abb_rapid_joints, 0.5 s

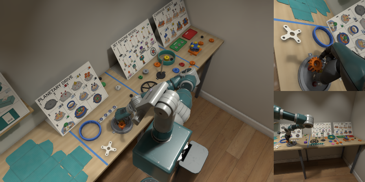R joints 25 72 -62 127 38 -40 28, 382 -167 77, 0 0 -100, 79 61 0, 23, tips 15 21 124, 15 73 125, 6 45 64, -10 42 57, -22 41 52. Torso joints 827. Base. Camera -95 397 1351, 33 -52 -79, -84 -54 0
MoveAbsJ [25.3,71.7,-61.5,127.3,37.8,-40.3,27.5], vmax, fine, tool0;
g_MoveTo 23.0;
Set_thumb [15.5,20.8,124.1];
Set_index [14.7,72.9,125.1];
Set_middle [6.4,44.8,63.8];
Set_ring [-10.2,42.3,56.9];
Set_little [-21.7,41.3,51.8];
Set_torso [827.0];
Set_base [0.0,0.0,0.0];

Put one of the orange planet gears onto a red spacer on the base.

MoveAbsJ [26.2,71.7,-62.7,124.3,42.5,-37.1,22.4], vmax, fine, tool0;
g_MoveTo 7.5;
Set_thumb [16.0,27.4,123.0];
Set_index [15.5,66.3,124.0];
Set_middle [6.4,44.8,64.6];
Set_ring [-10.3,42.2,56.9];
Set_little [-21.7,41.3,51.7];
Set_base [0.0,-0.2,0.0];
